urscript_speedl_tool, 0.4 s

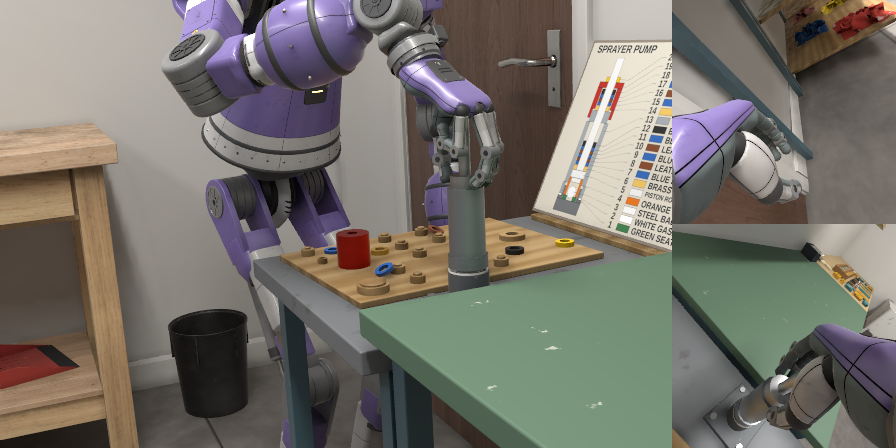R 139 183 1024, -1 100 0, 62 1 -78, 37, tips 14 20 124, 24 72 126, 6 72 126, -10 40 62. L 271 687 1701, 0 100 0, -61 0 79, 34, tips 15 -22 124, 21 -72 125, 4 -71 126, -12 -72 122. Base. Camera 1121, -2 22 97, 100 7 0

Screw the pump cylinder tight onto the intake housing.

speedl(in_tool([-0.003, 0.001, -0.001, -0.01, 0.00, -1.84]), a=5) # right
rq_move(156) # right
set_thumb([0.000, 0.000, 0.000]) # right
set_index([0.000, 0.000, 0.000]) # right
set_middle([0.000, 0.000, 0.000]) # right
set_ring([0.000, 0.000, 0.003]) # right
speedl(in_tool([0.000, 0.000, 0.000, 0.00, 0.00, 0.00]), a=5) # left
rq_move(164) # left
set_thumb([0.000, 0.000, 0.000]) # left
set_index([0.000, 0.000, 0.000]) # left
set_middle([0.000, 0.000, 0.000]) # left
set_ring([0.000, 0.000, 0.000]) # left
set_base([0.000, 0.000, 0.000])
